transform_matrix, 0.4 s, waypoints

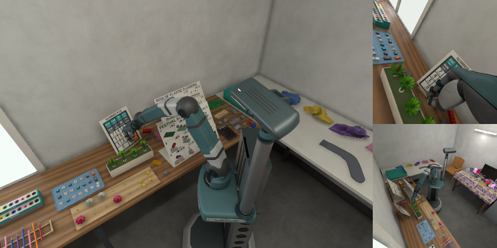R 581 -262 211, 0 0 -100, 88 -47 0, 1, tips 15 36 124, 24 49 125, 6 55 125. Base. Camera 151 690 1192, 6 -75 -66, -100 -6 -3
matrix: 0.473 0.881 0.001 0.581 0.881 -0.473 0.001 -0.262 0.001 0.000 -1.000 0.211; gripper: 0.001; thumb: 0.015 0.036 0.124; index: 0.024 0.049 0.125; middle: 0.006 0.055 0.125
base: 0.000 0.000 0.000

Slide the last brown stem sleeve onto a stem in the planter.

matrix: 0.472 0.881 0.001 0.582 0.881 -0.472 0.001 -0.261 0.001 0.001 -1.000 0.177; thumb: 0.016 0.045 0.122; index: 0.023 0.045 0.124; middle: 0.006 0.050 0.123
